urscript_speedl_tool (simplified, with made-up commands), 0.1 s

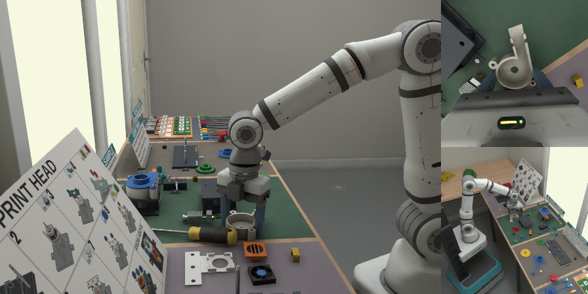R 54 426 747, 0 100 1, 85 1 -53, 74. Camera 1244, 0 31 95, 100 -1 0

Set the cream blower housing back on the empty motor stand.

speedl(in_tool([-0.001, -0.001, -0.037, 0.00, 0.00, 0.00]), a=5)
rq_move(96)
